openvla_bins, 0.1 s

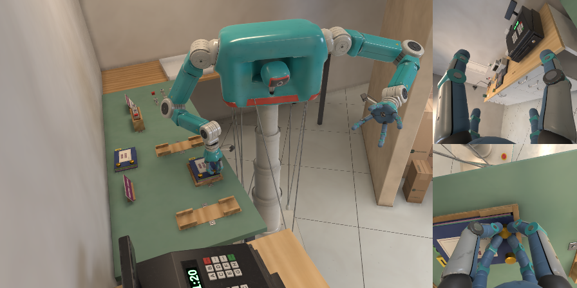R -10 119 1432, 7 82 57, -59 50 -64, 15, tips 0 -14 122, 14 0 122, 0 14 122, -14 0 122. L 539 -58 1064, -60 58 -54, -68 -1 74, 126, tips 0 73 123, 73 0 123, 0 -73 123, -73 0 123. Base. Camera 964, -8 -81 -57

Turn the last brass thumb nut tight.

129 128 128 131 164 154 1 128 128 128 128 128 128 128 128 128 128 128 128 128 128 128 128 128 128 255 128 128 128 128 128 128 128 128 128 128 128 128 128 128 128
